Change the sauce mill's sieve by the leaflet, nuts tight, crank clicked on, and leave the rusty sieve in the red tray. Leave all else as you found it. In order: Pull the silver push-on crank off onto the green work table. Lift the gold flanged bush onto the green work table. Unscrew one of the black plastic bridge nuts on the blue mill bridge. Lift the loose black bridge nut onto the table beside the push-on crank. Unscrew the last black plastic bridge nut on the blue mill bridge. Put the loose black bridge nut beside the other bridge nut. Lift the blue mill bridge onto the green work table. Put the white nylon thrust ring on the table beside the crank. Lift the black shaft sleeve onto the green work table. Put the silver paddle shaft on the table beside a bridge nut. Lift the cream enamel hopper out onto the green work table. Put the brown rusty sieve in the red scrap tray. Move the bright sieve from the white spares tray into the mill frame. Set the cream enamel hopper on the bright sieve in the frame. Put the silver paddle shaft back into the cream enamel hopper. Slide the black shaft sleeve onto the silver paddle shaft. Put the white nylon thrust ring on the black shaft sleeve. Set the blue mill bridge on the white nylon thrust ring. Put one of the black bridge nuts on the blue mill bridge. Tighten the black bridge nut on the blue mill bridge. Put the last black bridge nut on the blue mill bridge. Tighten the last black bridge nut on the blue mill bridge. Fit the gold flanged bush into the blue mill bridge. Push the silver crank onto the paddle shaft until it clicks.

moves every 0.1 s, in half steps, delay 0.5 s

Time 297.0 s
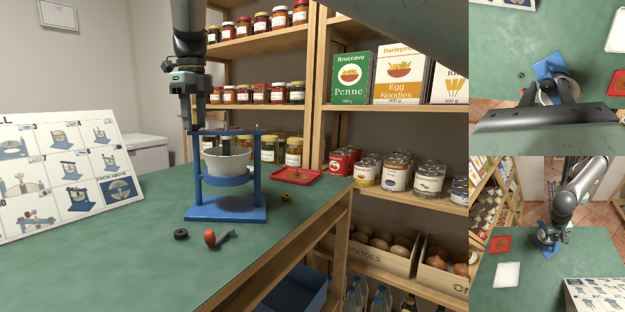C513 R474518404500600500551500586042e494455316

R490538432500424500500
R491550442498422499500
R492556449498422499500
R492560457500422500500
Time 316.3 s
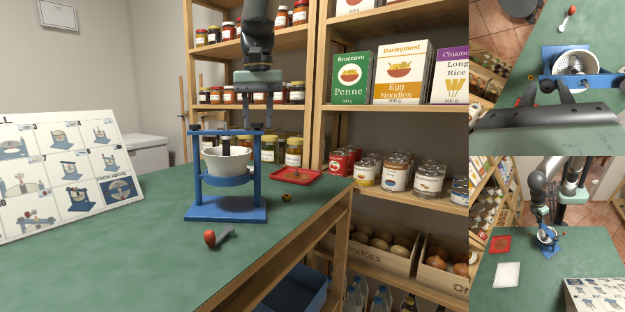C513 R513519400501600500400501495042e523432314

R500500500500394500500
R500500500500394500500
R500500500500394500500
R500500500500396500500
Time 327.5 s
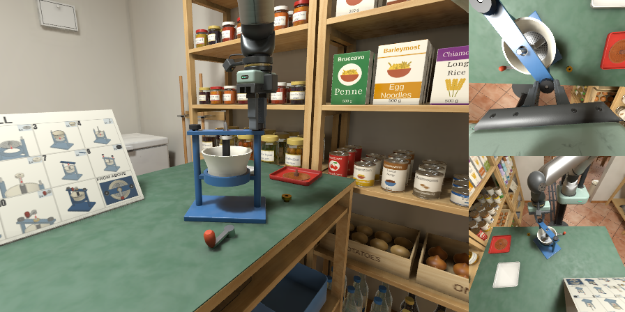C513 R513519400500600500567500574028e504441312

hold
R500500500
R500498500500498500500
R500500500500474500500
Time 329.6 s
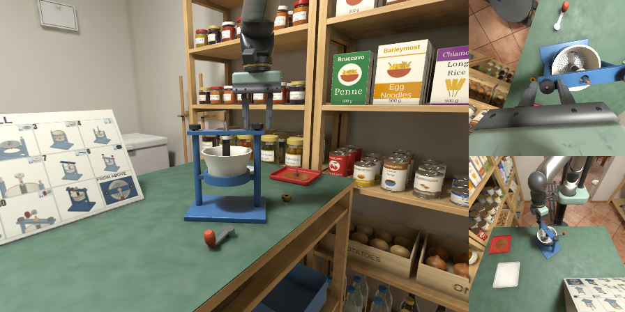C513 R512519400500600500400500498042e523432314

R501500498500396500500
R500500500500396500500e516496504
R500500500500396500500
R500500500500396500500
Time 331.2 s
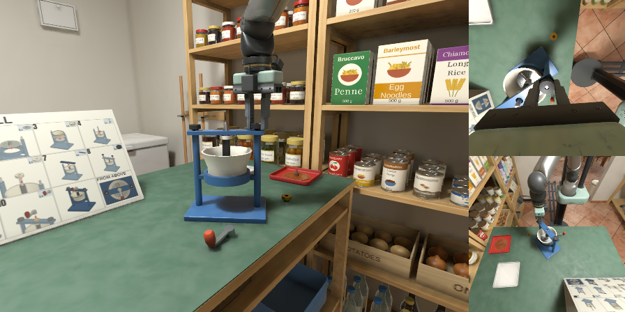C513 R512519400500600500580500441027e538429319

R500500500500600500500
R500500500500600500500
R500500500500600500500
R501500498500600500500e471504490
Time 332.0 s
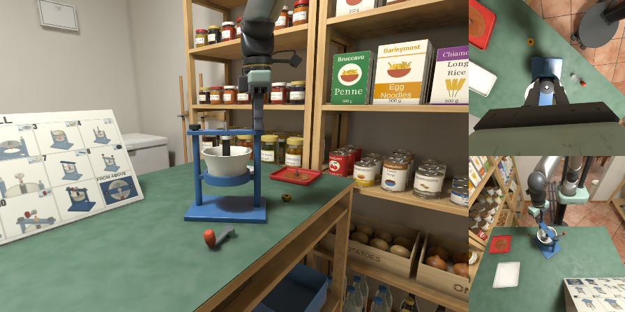C513 R512519400500600500493500400027e533430317

R501500498500600500500
R501500498500602500500
R501500498500600500500
R501500498500598500500
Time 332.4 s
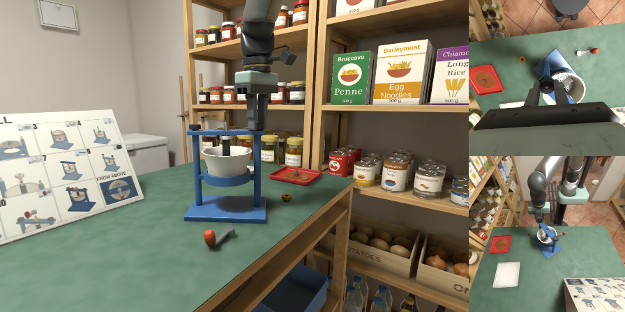C513 R512519400500600500425500434027e527431315

R501500498500600500500
R501500498500600500500e468514496
R501500498500600500500
R501500498500600500500
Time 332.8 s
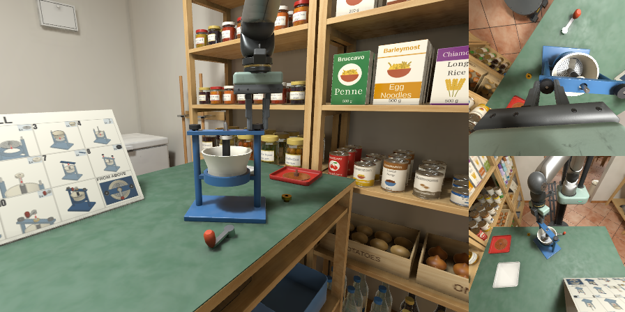C513 R512519400500600500400500505027e522432314

R501500498500600500500
R500500500500600500500
R500500500500600500500
R500500500500600500500
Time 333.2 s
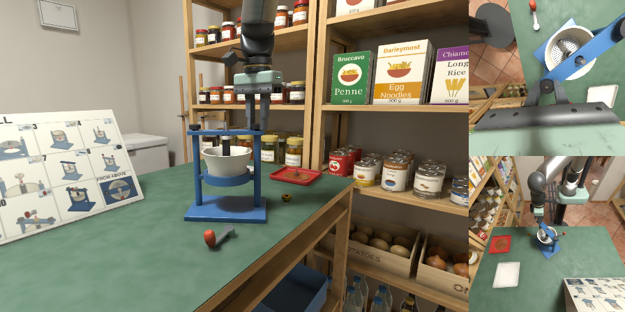C513 R512519400500600500432500573027e516435313

R500500500500580500500
R500500500500540500500
hold
hold
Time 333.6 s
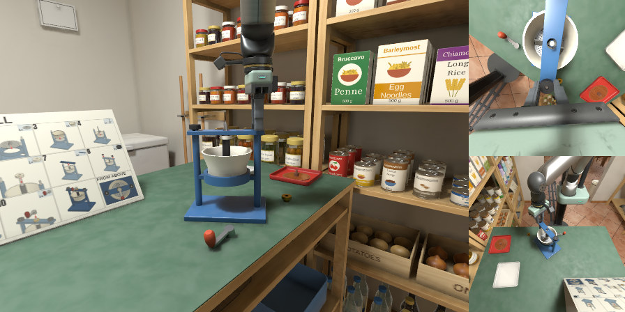C513 R512519400500600500502500600027e510438312

R501500498500506500515
hold
hold
hold
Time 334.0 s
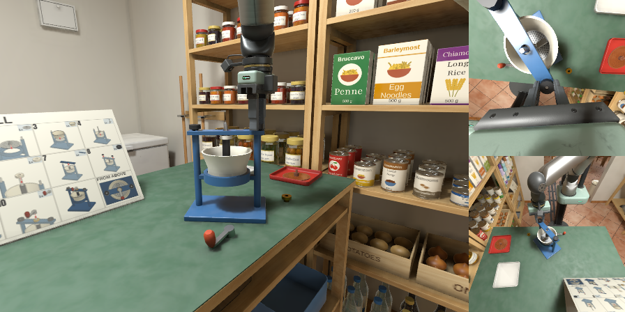C513 R512519400500600500551500586027e506440312

hold
hold
R500488500
R502474501500500500503e499498497
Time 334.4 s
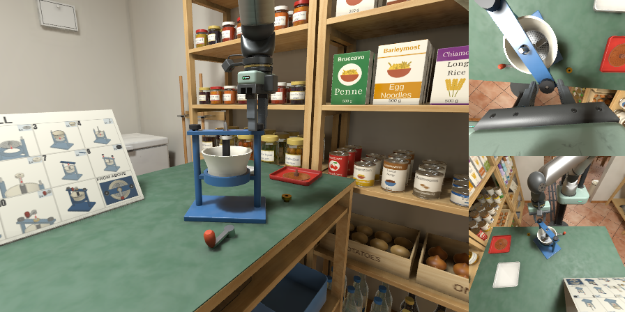C513 R513519399500600500553500585042e506440312

R511460509500498500500
R523456516500494500500
R547474531500492500500
R560504541500490500500
R560540541500488500500
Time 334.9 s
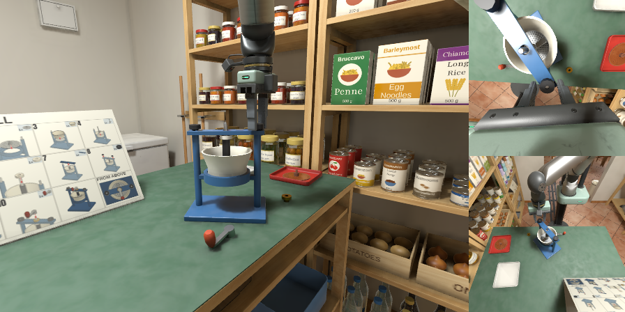C513 R512519400500600500554500584042e506440311

R554566535500486500500
R541584528500484500500
R531594522500484500500
R522596515500484500500
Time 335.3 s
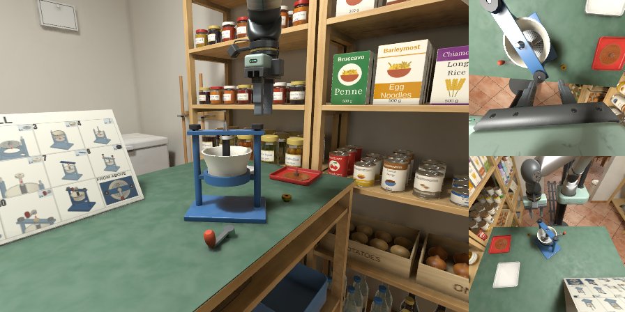C513 R518510403500600500551500586045e509440314

R517598510500484500500
R514600508502486501500e495540529
R509598505503486499500
R505592503501488498500
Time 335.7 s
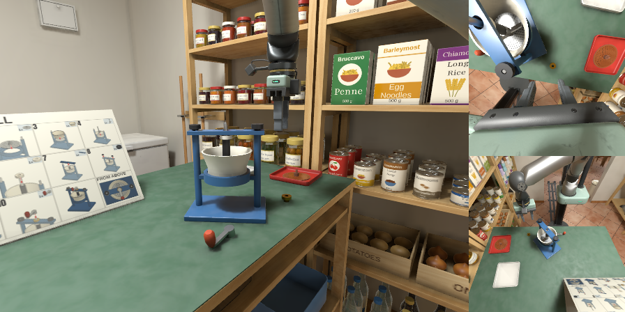C513 R531527412500600500540501592045e514448327

R502582504500490500500
R502558501502494501500
R500534500502496501500
R500516500
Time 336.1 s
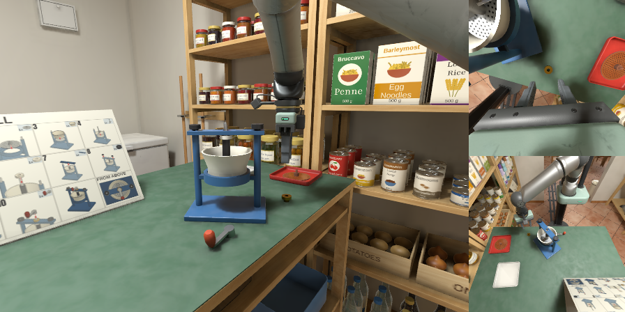C513 R534549414500600500529500596045e513457334

hold
hold
hold
hold
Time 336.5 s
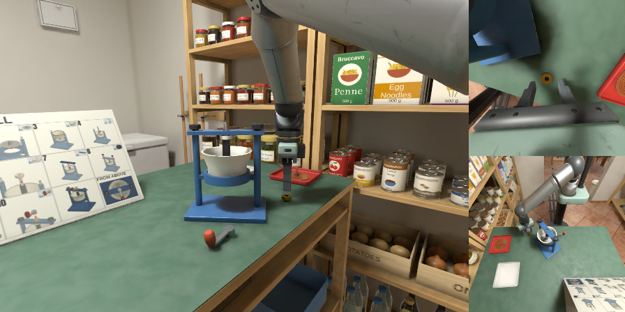C513 R535564415500600500523500597045e513462338

R500512500
R501522498
R500524500
R500518500
R500512500
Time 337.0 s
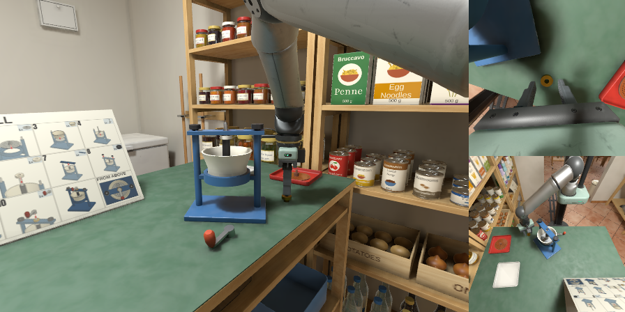C513 R535566415500600500522500598045e513463339

hold
hold
R498500499500500500460
R500500500500500500460
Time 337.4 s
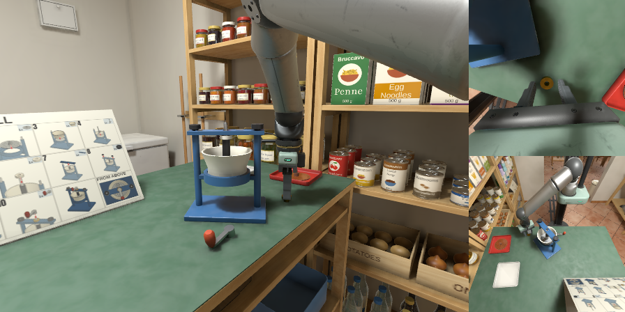C513 R535569415500600500522500598045e513465340

R500500500500500500460
hold
hold
hold
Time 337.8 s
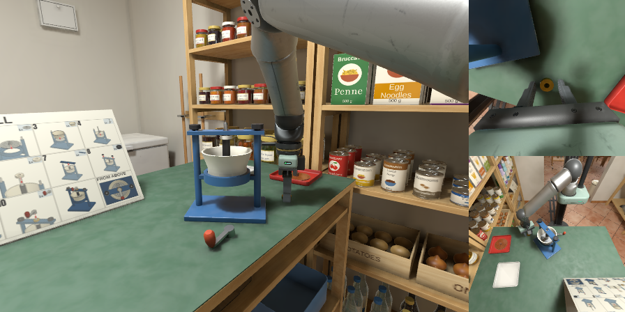C513 R535571415500600500522500598045e513466340

R500486500
R500470500
R498444499500494500500
R497422498498490499500
R492406498500486500500
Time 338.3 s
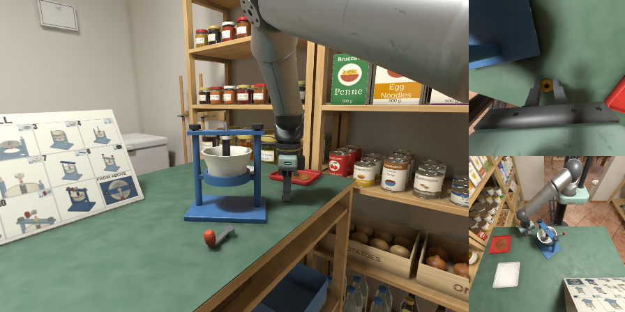C513 R535571415500600500522500598025e513466340

R488402498500484500500
R482400495500482500500e500458468
R477400492498480499500
R470402492498480499500
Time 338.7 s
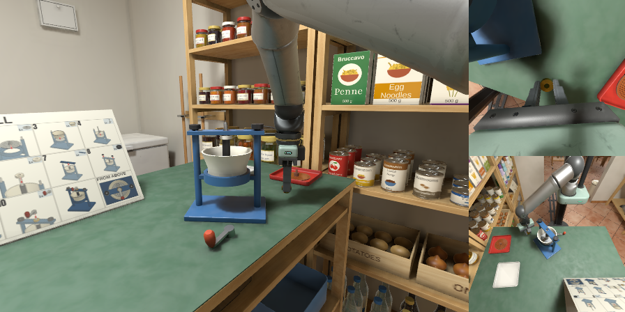C513 R535559415500600500518500598025e514459337

R466404490500480500500
R457408487500480500500
R450412483500480500500
R443418483500480500500
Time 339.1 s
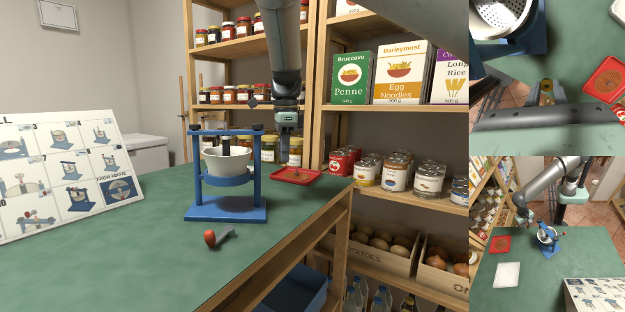C513 R530537413500600500504500600025e514449329

R435424481500480500500
R425436478497480501500
R418450474497482501500
R420478475500484500500
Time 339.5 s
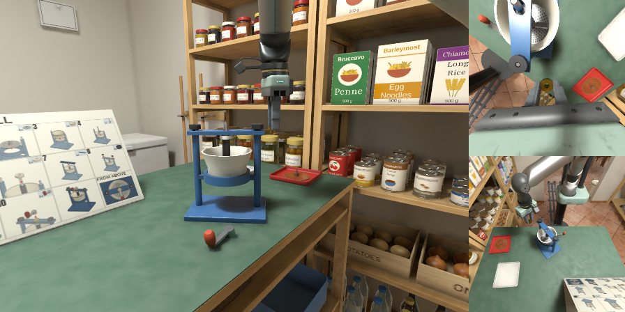C513 R523519411500600501490499600025e515443323

R423504477500488500500
R448518486500492500500
R473522494
R490514497499498502500
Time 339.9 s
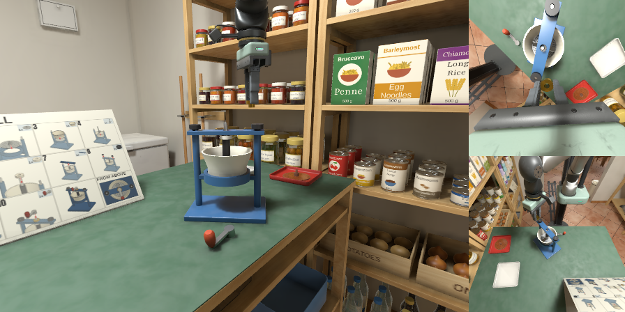C513 R505502405500600500473500596025e513438315

R497504498
hold
hold
hold
